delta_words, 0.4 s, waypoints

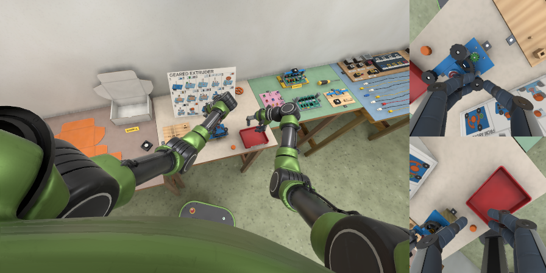R 274 832 481, -19 98 9, 88 21 -43, 36, tips 0 -27 145, 12 25 147, -12 26 147. L 46 847 519, 3 100 -1, -87 3 49, 14, tips 0 17 144, 12 -13 145, -12 -15 146. Base. Head 13 63. Camera 964, 0 89 45, 100 0 0

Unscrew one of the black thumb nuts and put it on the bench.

R right 0 open 1t500500500i500500500m500500500 L left 1 near 1 ccw 58 close 14t500485494i500510496m500513495 B500500500
